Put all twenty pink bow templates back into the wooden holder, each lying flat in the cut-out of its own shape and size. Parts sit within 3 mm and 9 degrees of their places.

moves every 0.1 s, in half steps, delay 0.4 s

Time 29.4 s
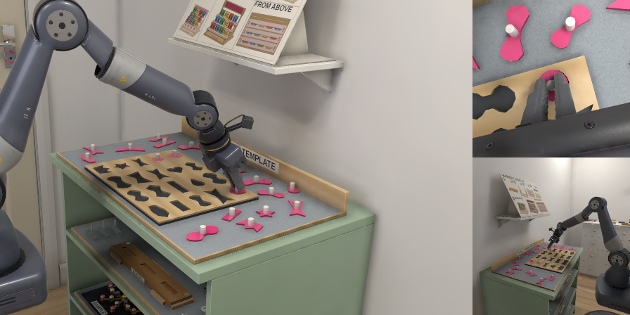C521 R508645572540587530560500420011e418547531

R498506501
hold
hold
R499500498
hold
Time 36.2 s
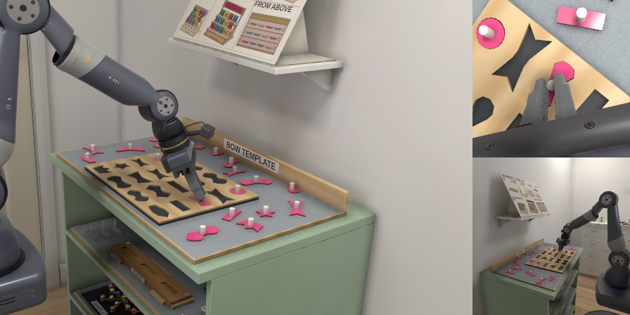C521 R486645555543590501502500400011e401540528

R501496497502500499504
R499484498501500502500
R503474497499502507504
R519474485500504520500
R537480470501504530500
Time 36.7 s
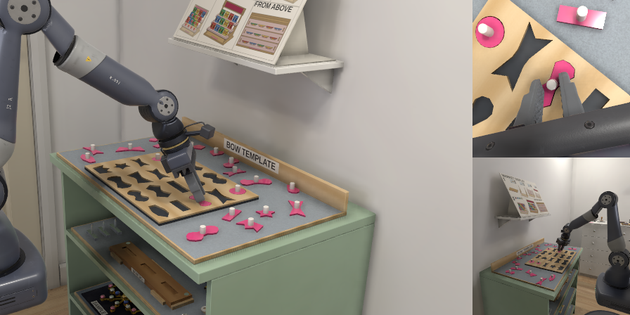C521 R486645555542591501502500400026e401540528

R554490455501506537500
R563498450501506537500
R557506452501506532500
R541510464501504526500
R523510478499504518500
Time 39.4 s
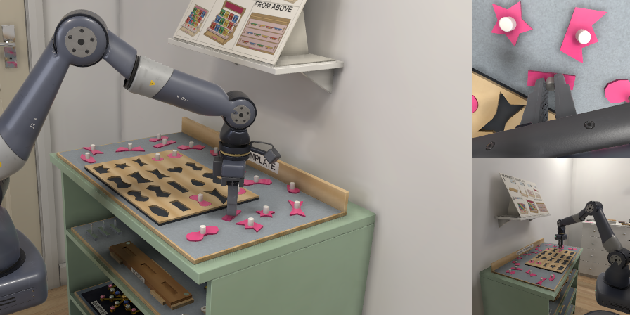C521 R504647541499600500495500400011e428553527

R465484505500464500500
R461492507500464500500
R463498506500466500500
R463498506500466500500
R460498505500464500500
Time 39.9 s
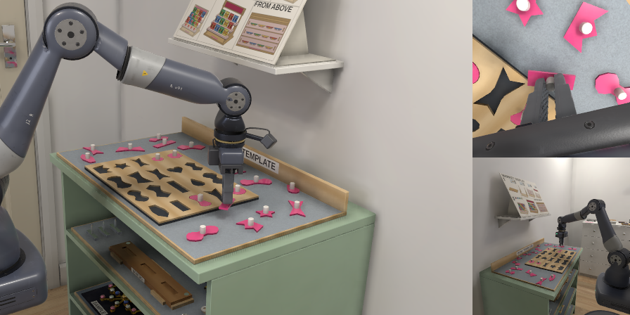C521 R499640542500600500519500402011e421549526

R460498505501466502500
R462500504501466502500
R463500506500466500500
R461500507500464500500
R463500506500464500500
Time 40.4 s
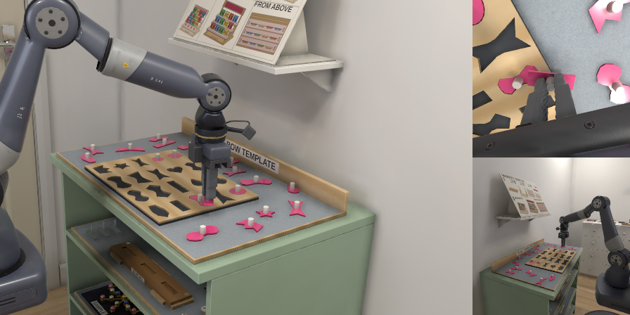C521 R487640544500600500553500415011e414545526

R467504504500466500500
R475510503500470500500
R481514502500476500500
R487516501500482500500
R494514501500488500500
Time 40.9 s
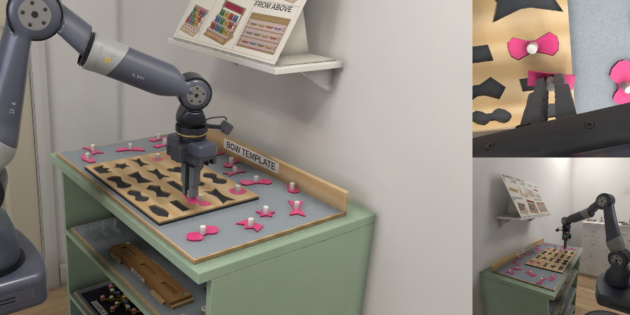C521 R478640546500600500578500437011e406542525

hold
hold
R500500500
hold
hold
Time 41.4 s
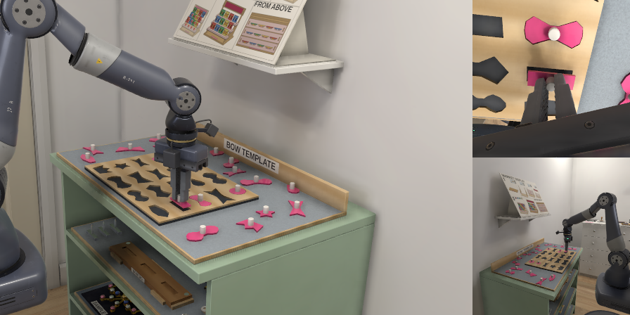C521 R475644546500600500587500450011e406541526

hold
R498504501
R499508503502498499500
R499506503
R501502502500500500500
R498500501
R497500499
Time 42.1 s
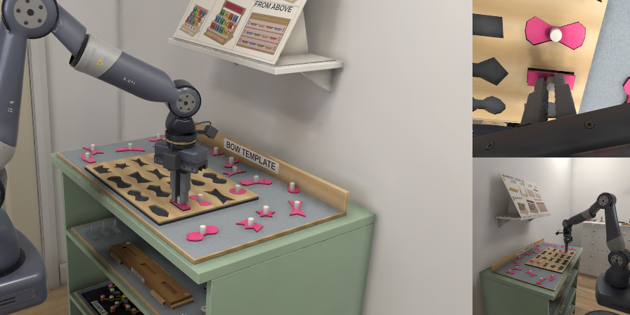C521 R475645547500600500587500450011e406542526

R498500496
R501500497
R500504500
R498506501
hold
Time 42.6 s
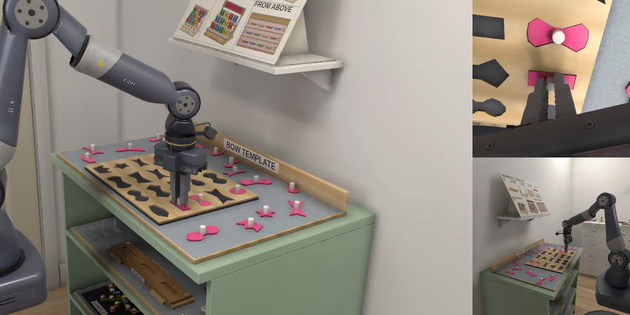C521 R475645547500600500587500450011e406542526

R500500500
hold
hold
R499500498500500500511
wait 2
R500500500
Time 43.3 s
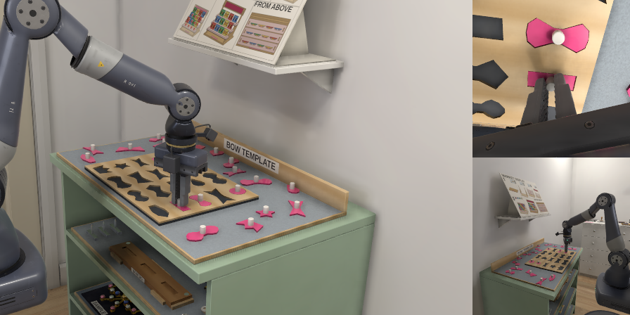C521 R475646547500600500587500450011e407542526

R500498500500500500504
R500486500
R504472498502500499504
R523472498505502498500
R549478497506504495500
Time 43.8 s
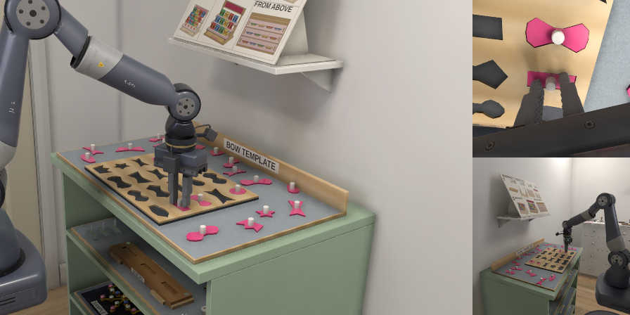C521 R475646547500600500587500450026e407542526

R579488495506504495500
R600494494507502497500
R612500495509502496500
R609500494508502494500
R603500495508504494500
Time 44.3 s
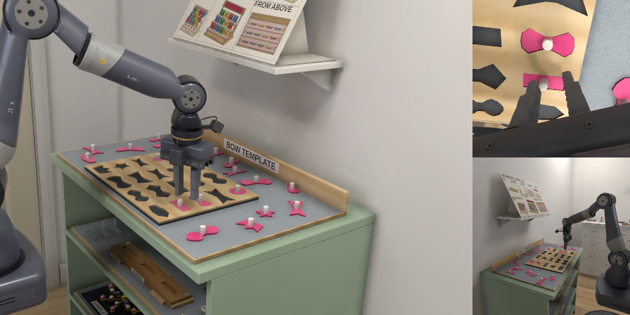C521 R482641547502600503586500449030e411543526

R594502495508504494500
R574504495506502495500
R554506498504502494500
R532506499505502496500
R517504499
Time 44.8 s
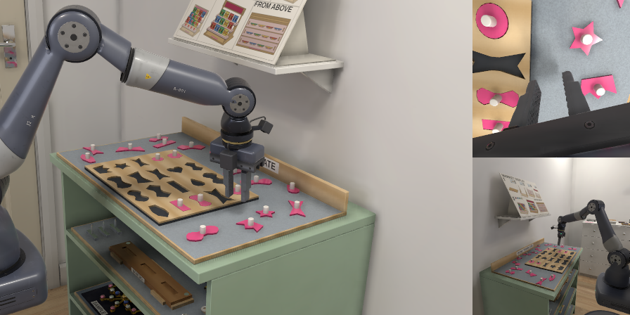C521 R514641545506599512584501446030e431555526

hold
R500500500
hold
hold
R496512502499500498496
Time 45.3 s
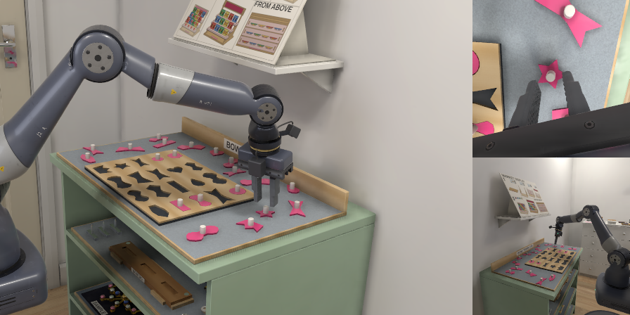C521 R523642545509599515584501445030e437560525

R498524505499500498490
R498524505
R500516500
R499506498
hold
R498498501500500500487
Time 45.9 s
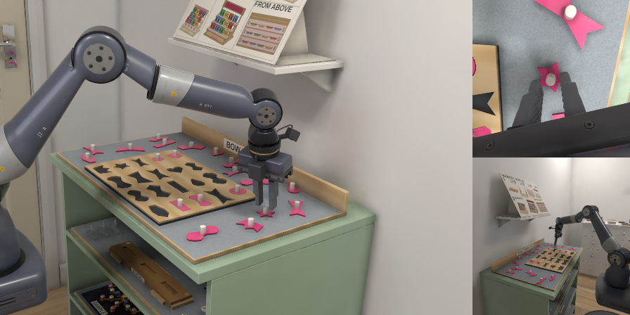C521 R523646546510599514584500445020e438561526

hold
hold
hold
R499496498
R497486499500502500500
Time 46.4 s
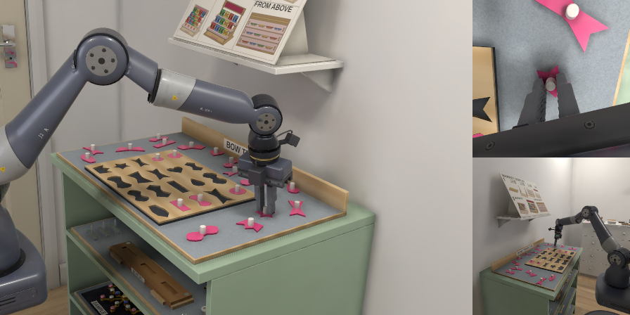C521 R523647546509599514584500445012e439562526

R491474504
R474466516502504499500
R453466528500508500500
R429474543500510500500
R415484554500508500500
R406492558501508502500
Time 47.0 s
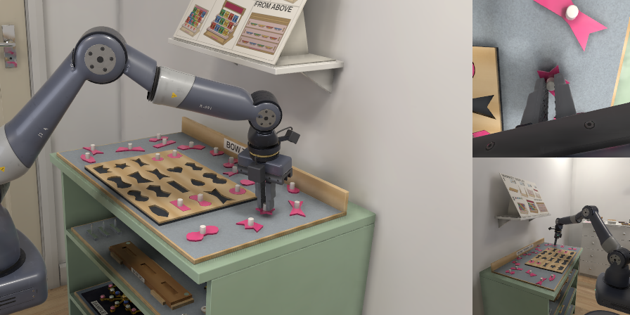C521 R522644547510599514583500444011e435559526

R406498558501508502500
R406498560500508500500
R409498557500508500500
R407498557501508502500
R408498559501510502500
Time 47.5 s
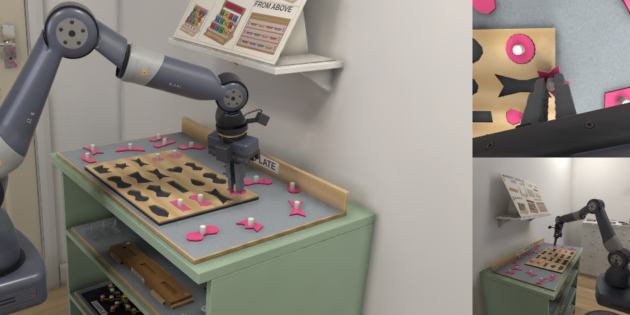C521 R498639562511598513578500437011e418547530

R409498557501510502500
R407500557501508502500
R407500557501508502500
R410498558500508500500
R409498557500508500500
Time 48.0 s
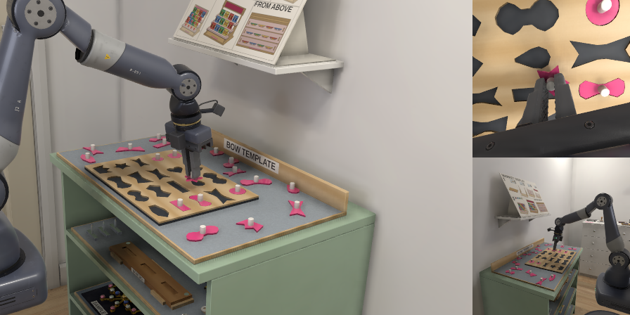C521 R475639576512598512572499431011e402541533

R407500557501508502500
R415502554503508501500
R421504549503508501500
R439510539501508502500
R455514527501506502500
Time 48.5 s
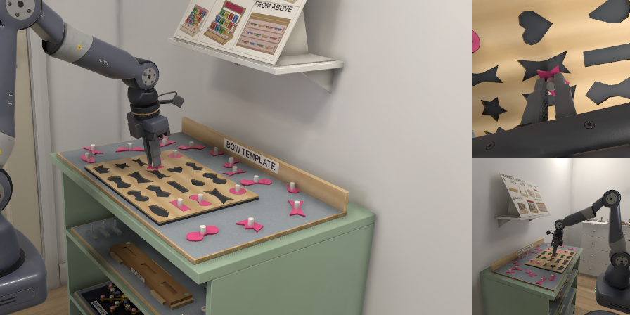C521 R448639594514598511566499425011e391539534

R473516517501504502500
R486514508500502500500
hold
R500502500
hold
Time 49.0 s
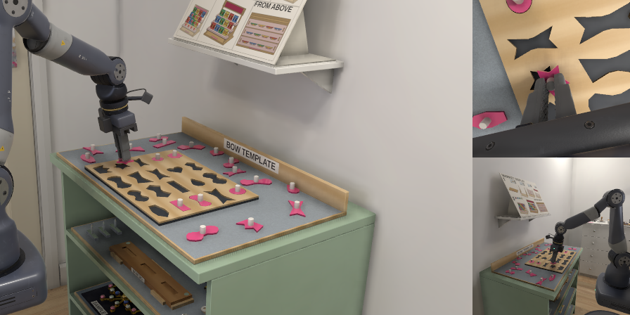C521 R433642603514598511561500421011e388539537

hold
hold
hold
R501498497
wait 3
R502504499
R502510499
R503508501
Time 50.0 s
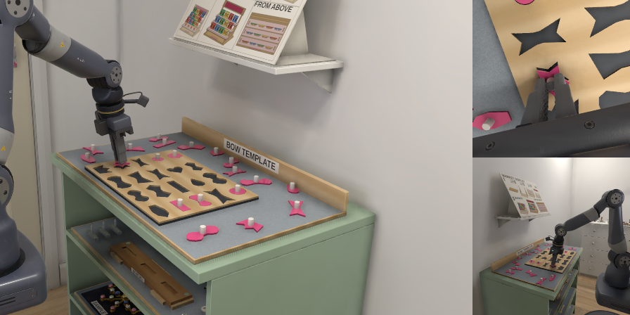C521 R432643604514598511561500421011e388539537

R502504504
hold
R497500499
hold
R500502496
R501504497
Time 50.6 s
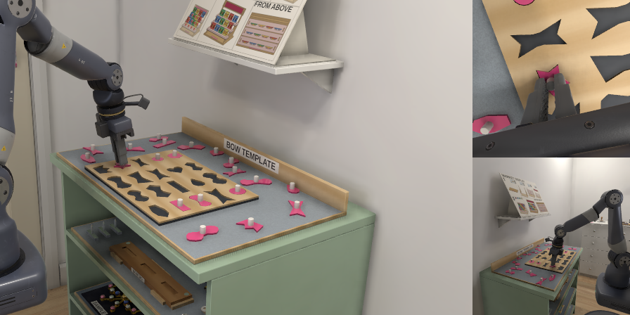C521 R432645605514598510561500420011e389540539

R500504500
R500504500
hold
hold
R502500499500500500511
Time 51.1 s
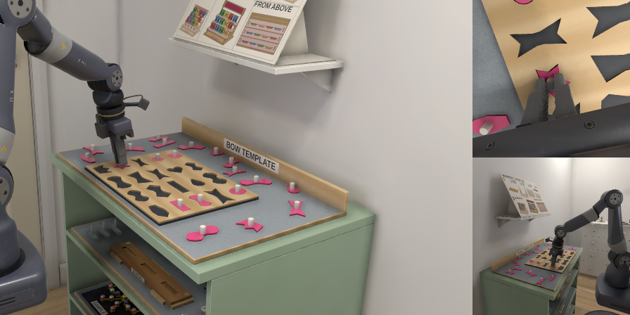C521 R432646605514598511561500421011e389540539

hold
hold
hold
R499492498500498500504
R499478498500496500500
R502470510502490499504
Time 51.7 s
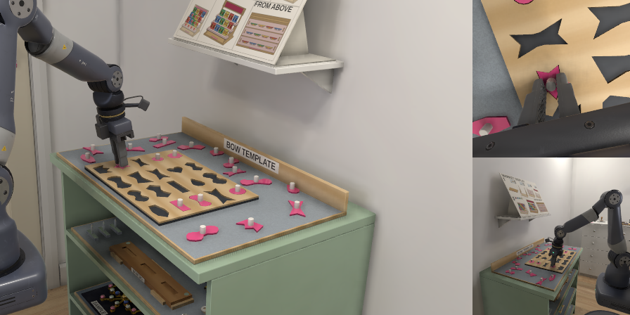C521 R432646605514598510561500421022e389540539

R509474529503478497500
R514484555505470496500
R520492579505468496500
R525496594505468496500
R525498598507468497500
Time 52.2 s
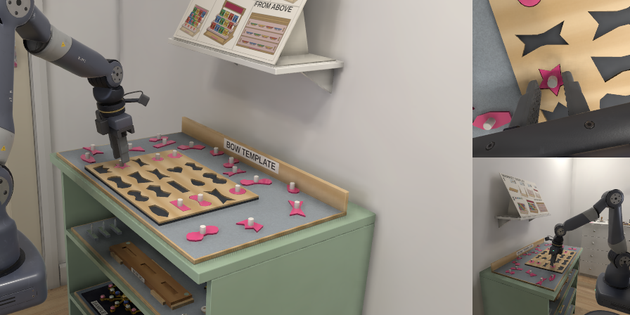C521 R433642607514598512566500424030e388539538

R524500597507470497500
R526498596507470497500
R524498597507468497500
R523500595507468497500
R523500593507468497500
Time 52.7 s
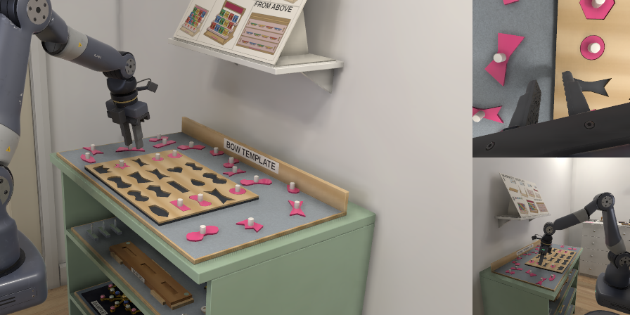C521 R439640633512597521586500450030e396546554

R524500586508468499500
R520500572508472499500
R516504554506476499500
R509504535506480499500
R506504519504488498500
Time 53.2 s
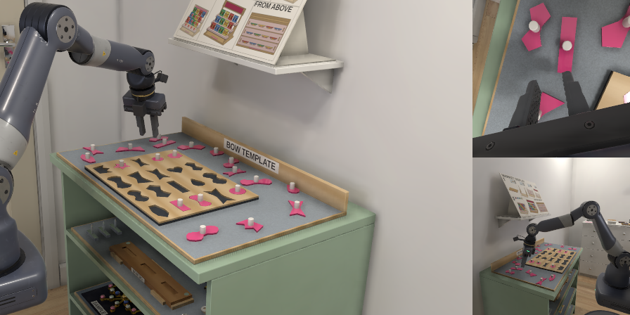C521 R445640657507595529597500475030e404559570

R501502508502494499500
hold
hold
R500498496502500499500
hold
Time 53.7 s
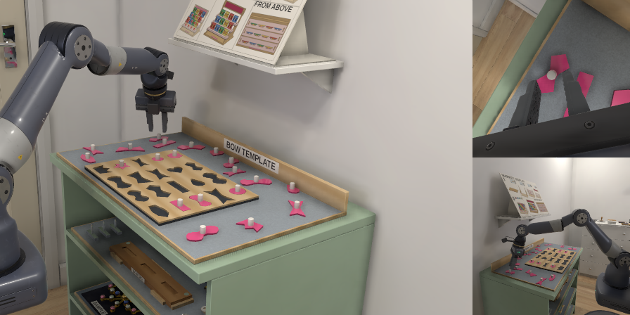C521 R448642668502594533600500493030e408566577

hold
R502510504500500500496
R503522507500500500490
R502524505
R501514502
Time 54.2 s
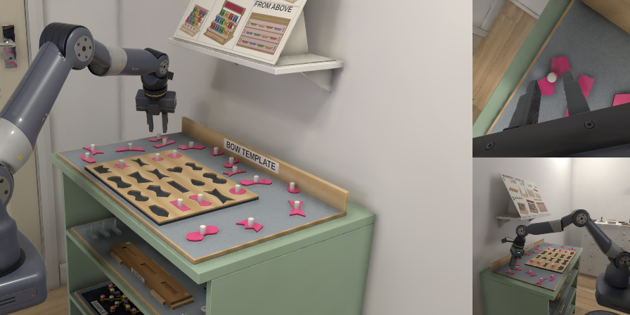C521 R448642669502594534600500494030e408566576

R500508500
hold
hold
R500496496500500500487
hold
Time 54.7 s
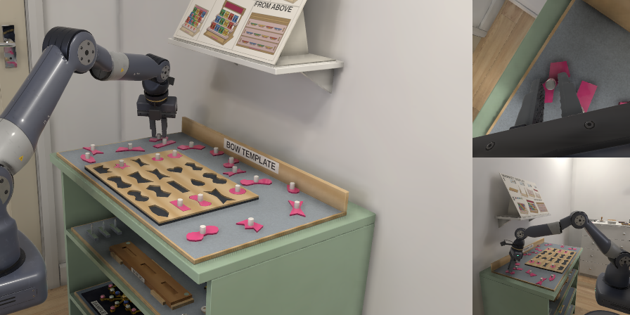C521 R449647670502594534600500494020e409569579

hold
R499498498
R499496498
R501484497500504500500
R501472493500510500500
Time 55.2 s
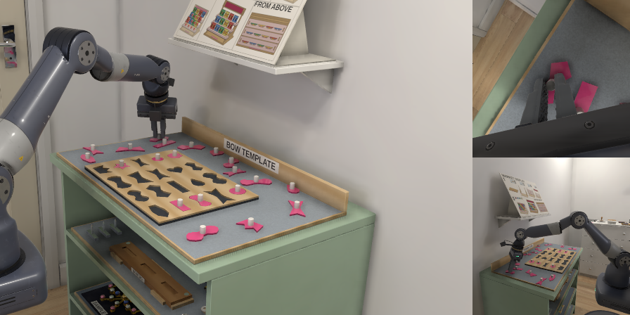C521 R449647670502594534600500494011e409569579

R505466482500520500500
R513466470500530500500
R522472457500536500500
R524482447500538500500
R526492442500538500500
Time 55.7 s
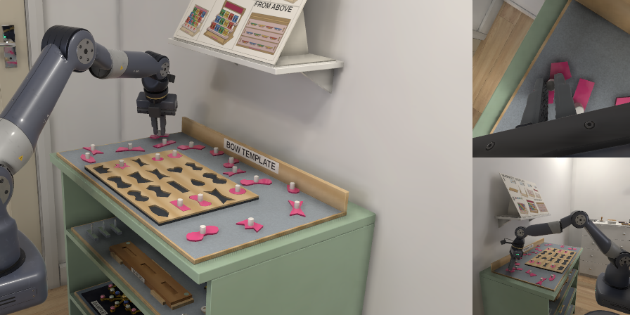C521 R450643669505594533599500486011e408567577

R528496441500536500500
R528498441500536500500
R526498442500536500500
R526498442500538500500
R527498444500538500500
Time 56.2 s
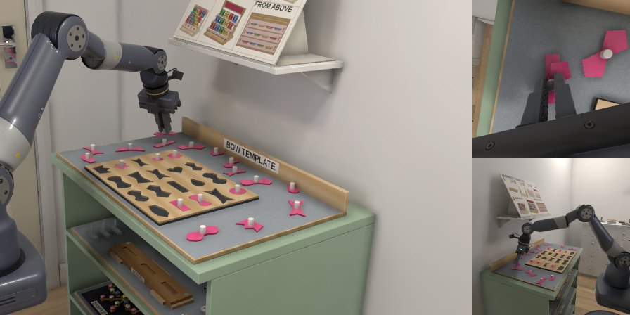C521 R457639654517594530587500450011e406558568

R527498444500536500500
R528498441500536500500
R526498442500536500500
R526498442500536500500
R526498442498538501500
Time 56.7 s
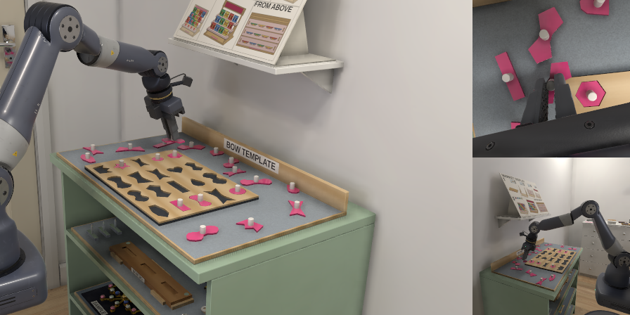C521 R465639638526594522564500423011e405553561

R525498445498536501500
R527498444499536498500
R527500444499536498500
R526502446500538500500
R522504451500536500500
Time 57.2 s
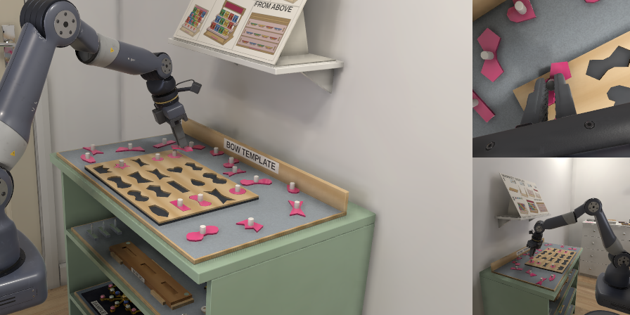C521 R471639625531594513537500407011e406550556

R518508461500532500500
R513512470500526500500
R509516481500518500500
R504514489500512500500
R500508496
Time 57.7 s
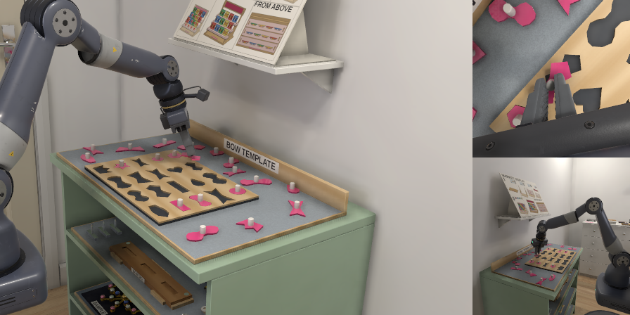C521 R478640611534594501501500400011e407550553

hold
R499498498
hold
hold
R500504500
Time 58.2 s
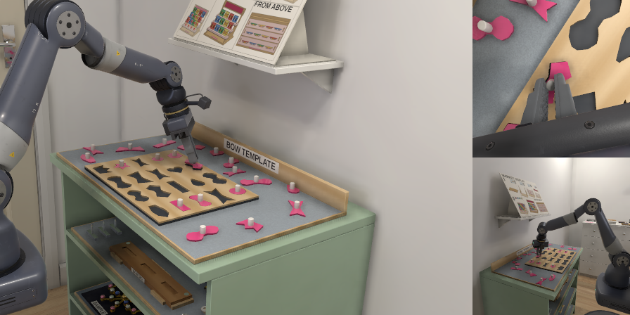C521 R479643609534594498494500400011e409551554

R501510502
R502508504
R502504504
R500500500
R497500499
R498500496
R500502496
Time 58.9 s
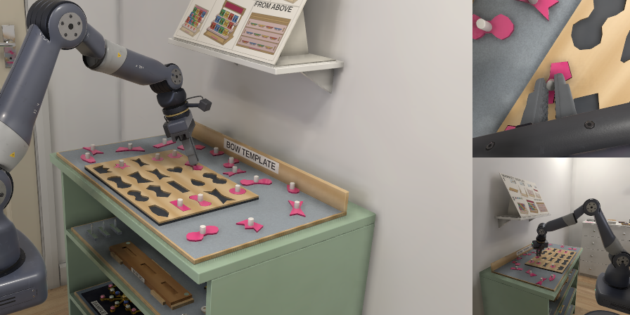C521 R480645610534594498493500400011e409551555

R501502497
R500504500
R500504500
hold
hold
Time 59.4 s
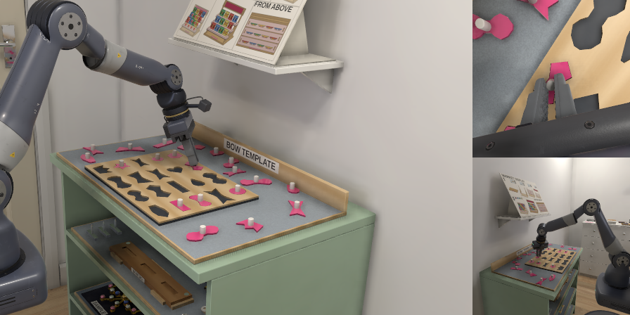C521 R479645609534594498494500400011e409551555

R499500498500502500511
hold
hold
hold
R499490498500498500504
R499476498502496499500
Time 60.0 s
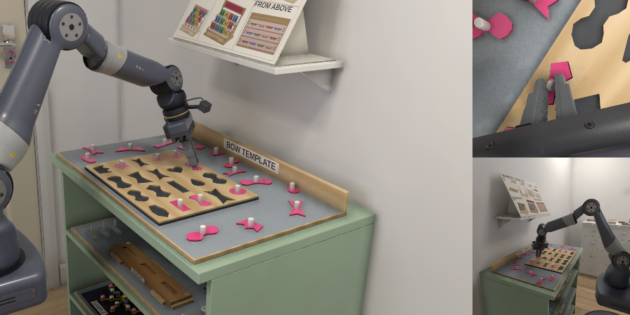C521 R479646610534594497493500400022e410552555

R505470511500488496504
R511474530500476491500
R521482556500468489500
R530490581501466488500
R534498594502466490500
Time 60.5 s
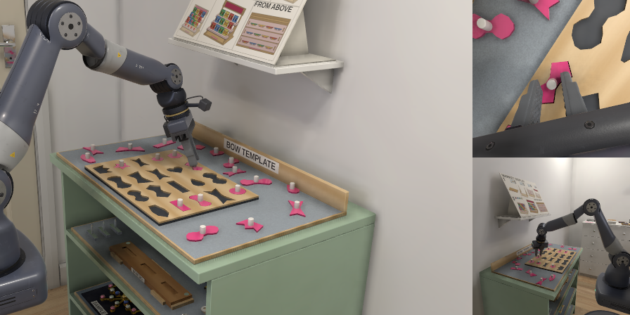C521 R480642611535593499497500400030e409551554

R534500590504466489500
R528500577504468489500
R520502559505472491500
R516504539505478491500
R508506518504486494500
